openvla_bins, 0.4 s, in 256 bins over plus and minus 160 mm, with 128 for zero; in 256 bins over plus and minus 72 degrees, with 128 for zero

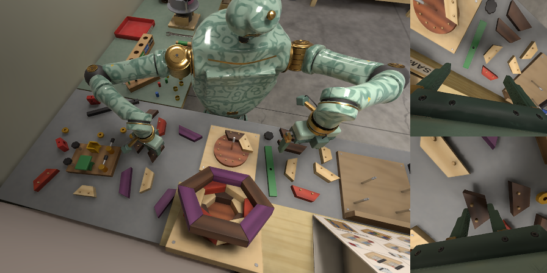R -214 57 815, 0 50 86, -86 -43 25, 36. L 300 33 620, 0 50 87, 99 -10 5, 110. Base. Camera 790, -1 -50 -87

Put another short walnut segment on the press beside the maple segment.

177 124 74 128 131 132 62 128 128 128 128 128 128 255 128 128 128
